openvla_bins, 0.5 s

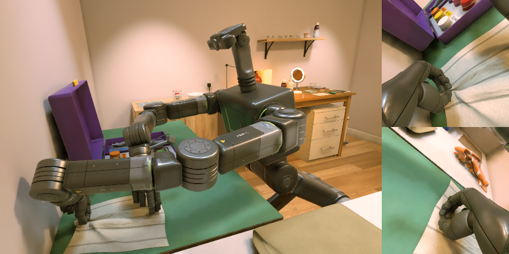R -110 237 670, 5 96 28, 30 25 -92, 5, tips 16 37 122, 23 57 123, 6 58 124, -9 40 65, -21 39 58. L -296 258 627, 3 94 33, 31 31 -90, 0, tips 17 -40 120, 23 -54 123, 6 -54 121, -10 -41 61, -21 -40 56. Base. Camera 440, -4 -95 -31

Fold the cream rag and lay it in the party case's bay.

128 128 128 128 128 128 55 127 125 130 129 131 129 128 131 129 127 128 127 128 128 128 128 128 128 129 128 127 0 126 142 136 130 124 132 128 125 132 128 127 125 128 127 126 128 128 128
